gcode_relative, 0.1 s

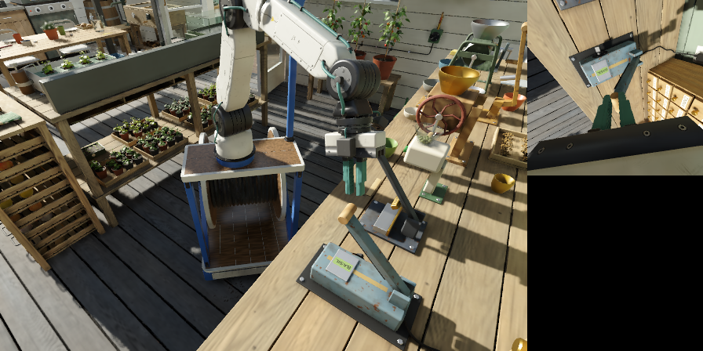R 848 218 266, 45 1 -89, 69 64 35, 13. Camera 1274 -30 674, -77 9 -63, 13 99 -2

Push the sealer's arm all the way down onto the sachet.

G91 G1 X7.4 Y-5.2 Z5.0 A-0.2 B3.9 C0.7 S13.3
